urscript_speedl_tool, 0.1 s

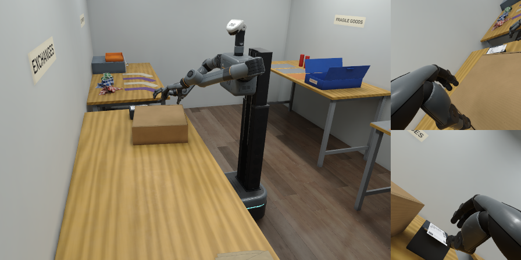R -287 726 2195, -75 62 -23, -60 -79 -16, 26, tips 17 25 123, 25 68 124, 6 68 125, -14 68 121. L -137 578 1739, -24 97 9, 91 26 -32, 70, tips 17 -4 124, 27 -90 125, 6 -90 125, -16 -90 121. Base. Camera 860, 1 41 91, 100 -1 0

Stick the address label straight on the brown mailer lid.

speedl(in_tool([-0.001, -0.027, 0.021, 0.00, 0.00, 0.00]), a=5) # right
rq_move(185) # right
set_thumb([0.000, 0.000, 0.000]) # right
set_index([0.000, 0.000, 0.000]) # right
set_middle([0.000, 0.000, 0.000]) # right
set_ring([0.000, 0.000, 0.000]) # right
speedl(in_tool([0.000, 0.000, 0.000, 0.01, 0.04, -0.01]), a=5) # left
rq_move(69) # left
set_thumb([0.000, 0.000, 0.000]) # left
set_index([0.000, 0.000, 0.000]) # left
set_middle([0.000, 0.000, 0.000]) # left
set_ring([0.000, 0.000, 0.000]) # left
set_base([0.000, 0.000, 0.00])
